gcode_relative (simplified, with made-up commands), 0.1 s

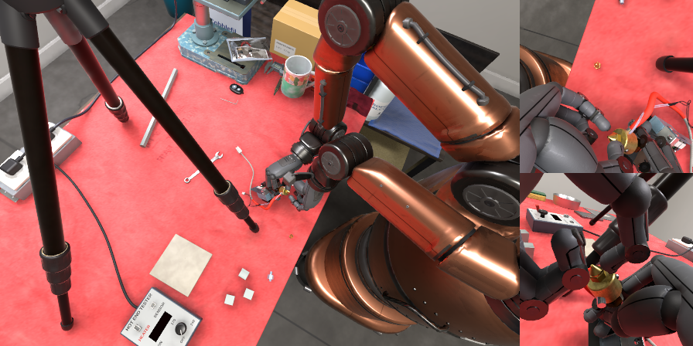R 121 -476 814, 59 19 -79, 61 -74 28, 0, tips 12 46 100, 17 32 101, 4 28 97, -8 37 47. L 109 -453 858, -14 -67 -73, -39 -64 66, 6, tips 15 -26 90, 15 -53 91, 5 -36 62, -8 -34 55. Camera 358 -435 1466, -38 -15 -91, -49 87 6

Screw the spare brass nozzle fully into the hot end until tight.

T2 G91 G1 X1.1 Y0.3 Z-0.5 A0.0 B0.0 C0.0 S3.0
T2 M100 (thumb) 0.5 -4.2 -0.7
T2 M100 (index) 1.1 3.0 0.2
